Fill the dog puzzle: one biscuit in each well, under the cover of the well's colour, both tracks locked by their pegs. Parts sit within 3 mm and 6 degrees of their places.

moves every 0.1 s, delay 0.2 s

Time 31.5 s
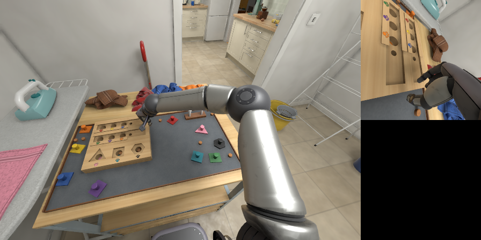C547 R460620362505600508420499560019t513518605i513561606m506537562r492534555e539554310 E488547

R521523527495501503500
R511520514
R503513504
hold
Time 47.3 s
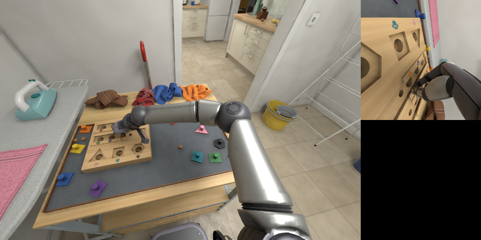C547 R434620342486588546403497477000t512532605i514543606m505536560r492534553e533565312 E488547

Ri499515499
hold
Ri500504500
hold
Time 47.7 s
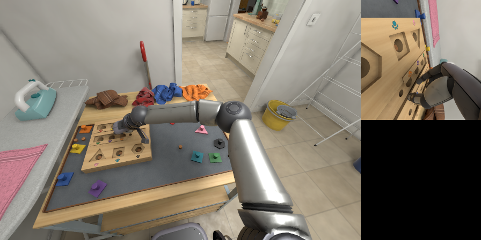C547 R434620342486588546403497477017t512519605i513559605m505536562r492534555e533565312 E488547

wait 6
R499498499
R499495499
R499492499
R500488499
R500486499
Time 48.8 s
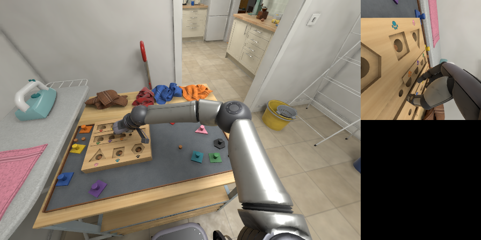C547 R434619342486588546403497477018t512518605i513561605m505536562r492534555e533564312 E488547

R500486499
R500488499
hold
hold
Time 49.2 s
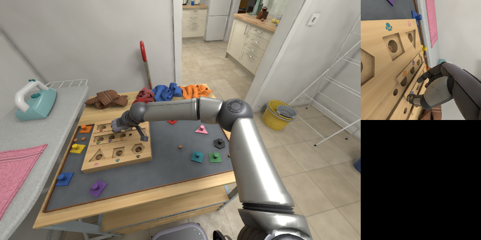C547 R434615342486587546403497477018t512518605i513561605m505536562r492534555e533562312 E488547

hold
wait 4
R500500498
hold
hold
